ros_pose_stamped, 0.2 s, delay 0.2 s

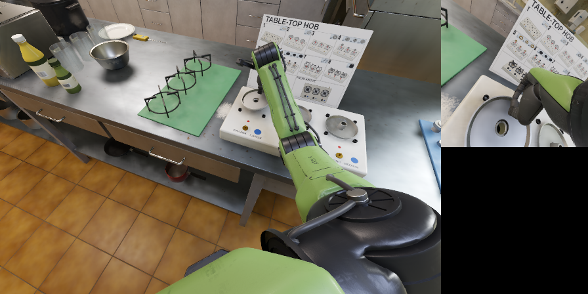R 605 -457 96, -1 0 -100, 58 -81 -1, 0, tips 19 38 106, 19 51 108, 7 45 63, -10 43 55. Base. Head -26 54. Camera 115 -32 585, 52 -25 -81, -44 -90 0
pose: {position: {x: 0.6046, y: -0.4570, z: 0.0958}, orientation: {x: -0.952, y: -0.306, z: 0.005, w: 0.002}}
gripper: {position: 0.0000}
thumb: {thumb_x: 0.0185, thumb_y: 0.0376, thumb_z: 0.1064}
index: {index_x: 0.0192, index_y: 0.0507, index_z: 0.1080}
middle: {middle_x: 0.0066, middle_y: 0.0448, middle_z: 0.0631}
ring: {ring_x: -0.0103, ring_y: 0.0434, ring_z: 0.0554}
base: {forward: 0.0000, left: 0.0000, turn_left: 0.000}
head: {pan: -0.451, tilt: 0.951}

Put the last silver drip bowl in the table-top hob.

pose: {position: {x: 0.5986, y: -0.4607, z: 0.0955}, orientation: {x: -0.970, y: -0.241, z: -0.012, w: 0.025}}
gripper: {position: 0.0004}
thumb: {thumb_x: 0.0199, thumb_y: 0.0529, thumb_z: 0.0966}
index: {index_x: 0.0226, index_y: 0.0374, index_z: 0.0972}
middle: {middle_x: 0.0065, middle_y: 0.0449, middle_z: 0.0631}
ring: {ring_x: -0.0103, ring_y: 0.0434, ring_z: 0.0553}
base: {forward: -0.0003, left: 0.0000, turn_left: 0.000}
head: {pan: -0.450, tilt: 0.951}
